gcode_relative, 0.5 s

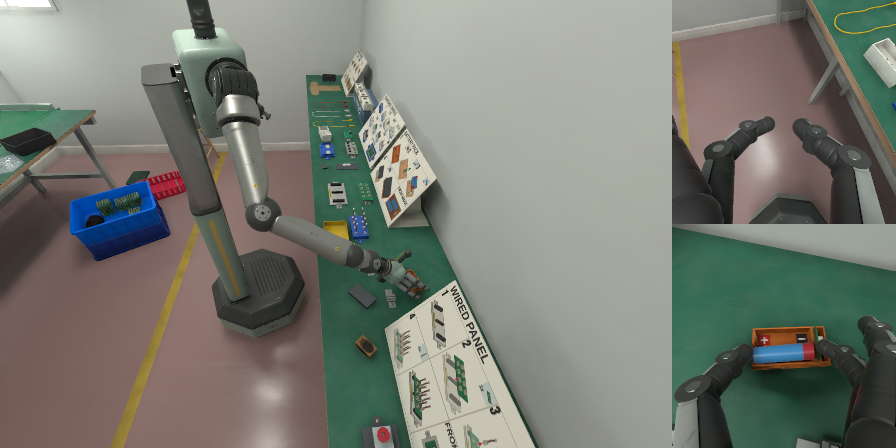R 485 -677 31, 75 -12 -65, -7 -99 10, 65, tips 0 -41 145, 23 78 145, 0 41 147, -23 77 145. L 297 494 185, 47 53 -70, 75 -66 -1, 17, tips 0 18 145, 23 -103 129, 0 -17 147, -23 -103 129. Base. Camera -45 -1087 879, 34 63 -70, 90 -44 3

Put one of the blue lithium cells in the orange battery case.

T1 G91 G1 X1.3 Y8.0 Z16.3 A3.1 B4.3 C0.1 S63.4
T1 M100 (thumb) 0.0 -1.5 0.3
T1 M100 (index) 0.0 4.9 -2.8
T1 M100 (ring) 0.0 5.0 -3.2
T2 G91 G1 X0.1 Y-0.3 Z0.2
